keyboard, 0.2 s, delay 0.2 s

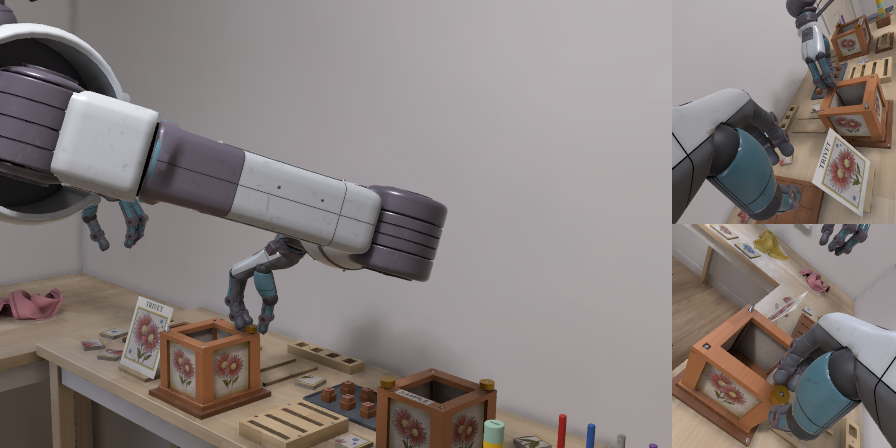R -153 498 1631, -2 100 4, -79 -4 61, 27, tips 21 34 153, 33 81 155, 9 82 154. L -462 381 1821, 17 98 -1, -98 17 7, 36, tips 22 -30 153, 34 -86 155, 9 -86 154. Base. Camera 652, 0 18 98, 100 -2 0

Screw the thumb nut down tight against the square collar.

R> q3
